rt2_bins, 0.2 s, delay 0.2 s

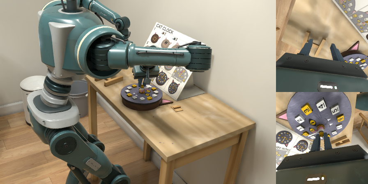R 335 -39 870, 13 44 -89, -96 28 -1, 13. L 366 214 879, -1 0 -100, 42 -91 0, 60. Base. Camera -382 -1105 1519, 48 74 -47, 85 -53 4

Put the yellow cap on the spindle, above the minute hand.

0 128 128 128 128 128 128 190 128 128 128 128 128 128 116 128 128 128
